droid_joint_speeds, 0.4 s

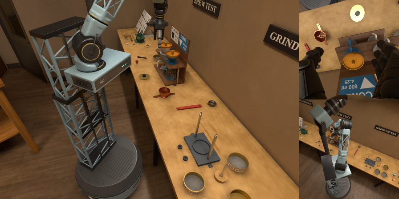R joints -59 35 29 103 -21 47 -21, 166 646 1178, -1 0 -100, -47 88 1, 139, tips 0 -83 176, 30 81 178, 0 80 178, -30 81 178. Torso joints 708. Base. Camera 782 -644 1738, -37 68 -63, 88 48 0

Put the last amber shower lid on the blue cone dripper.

[0.00, -0.02, 0.00, 0.02, 0.00, -0.01, 0.01, 0.09, 0.000, 0.000, 0.000, 0.000, 0.000, 0.000, 0.000, 0.000, 0.000, 0.000, 0.000, 0.000, 0.000, 0.000, 0.000, 0.000]
